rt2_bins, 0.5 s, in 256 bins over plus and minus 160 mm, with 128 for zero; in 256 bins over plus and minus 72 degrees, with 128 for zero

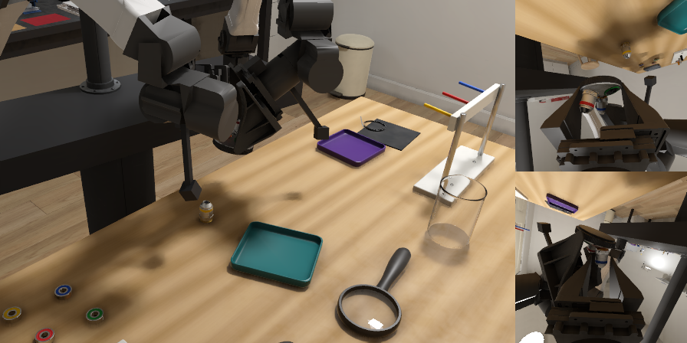R 379 18 135, -43 84 -33, -84 -51 -18, 32. L 390 43 104, -28 -76 -59, 90 -42 11, 69. Camera 982 -435 510, -63 57 -52, 64 77 6

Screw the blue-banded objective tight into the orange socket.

0 128 128 129 128 128 129 193 129 128 129 128 128 126 54
